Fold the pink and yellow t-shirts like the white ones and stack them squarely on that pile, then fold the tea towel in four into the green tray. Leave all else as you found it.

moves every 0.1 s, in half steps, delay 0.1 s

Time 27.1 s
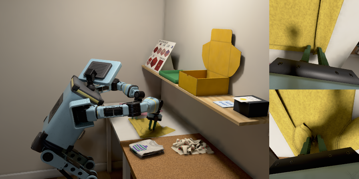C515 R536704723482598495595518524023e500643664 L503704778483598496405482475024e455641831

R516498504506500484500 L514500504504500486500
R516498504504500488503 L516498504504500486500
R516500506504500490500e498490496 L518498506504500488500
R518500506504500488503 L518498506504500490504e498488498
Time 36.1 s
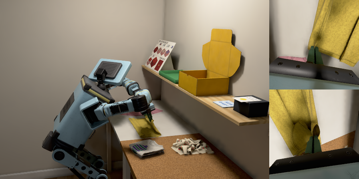C515 R534686721533594508591466523003e510625640 L526698784533594508409534476002e467632843

R460522489502500492500 L484510496504500492500
R464526490502500492500e498500494 L488510496502500492500
R468530490502500492500 L488510496502500492500
R472530492502500492500 L488510496502500492500
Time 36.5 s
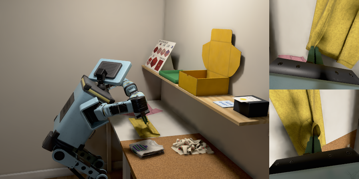C515 R526691719539591510588459523003e509626638 L523700783539592510411540477002e466632844

R476530492502500494500 L490512498502500492500
R480528494502500494500 L492512498502500492500
R482530496502500494500 L494512498502500492500
R486530496502500494500 L496510498502500492500
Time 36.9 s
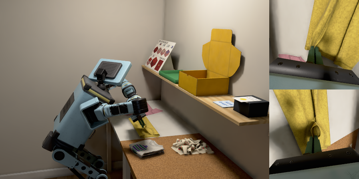C515 R520698718544589511586454522003e510628638 L521702783544589511414546478002e466633845

R490526496502500494500 L496510498502500494500
R492524498502500494500 L496510500502500496500
R494514498 L498506500
R498504500 L500502500500500498500
